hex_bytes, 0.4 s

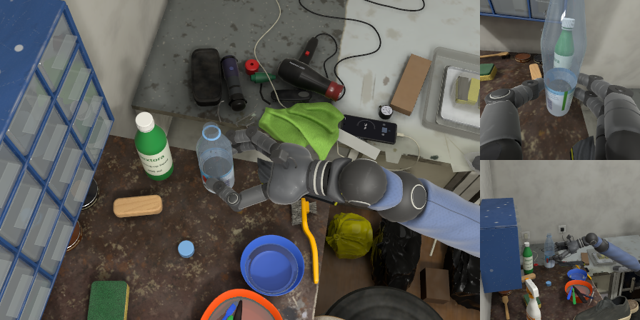R -32 873 422, -89 36 29, 29 -4 96, 51, tips 0 -38 176, 15 37 177, -15 36 177. Camera 992, 0 90 45, 100 0 0

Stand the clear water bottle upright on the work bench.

6DA7DD9157E77FC864C28800800800800800800800800800
